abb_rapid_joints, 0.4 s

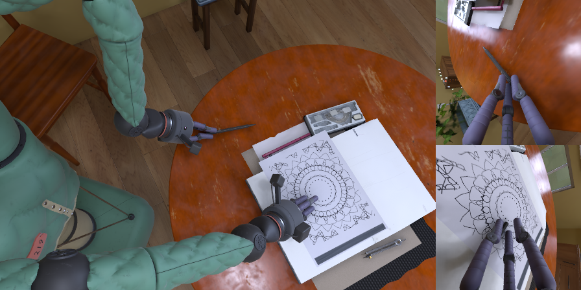R joints -19 84 15 38 78 12 -21, 761 260 791, 54 64 -56, 35 43 83, 23. L joints 30 26 40 114 12 -59 130, 460 372 768, 64 37 -67, 14 -92 -37, 12. Torso joints 200. Camera 576 40 1650, -9 32 -94, 95 31 2
T_ROB_R: MoveAbsJ [-19.0,83.5,15.0,37.8,77.9,12.4,-20.7], vmax, fine, tool0;
T_ROB_R: g_MoveTo 23.3;
T_ROB_L: MoveAbsJ [29.6,25.6,39.7,113.7,12.4,-59.0,129.8], vmax, fine, tool0;
T_ROB_L: g_MoveTo 11.5;
Set_torso [199.7];

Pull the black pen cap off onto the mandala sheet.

T_ROB_R: MoveAbsJ [-19.0,83.9,14.6,38.0,77.6,12.4,-20.3], vmax, fine, tool0;
T_ROB_R: g_MoveTo 23.9;
T_ROB_L: MoveAbsJ [29.6,25.7,39.7,113.6,12.5,-59.0,129.9], vmax, fine, tool0;
T_ROB_L: g_MoveTo 22.4;
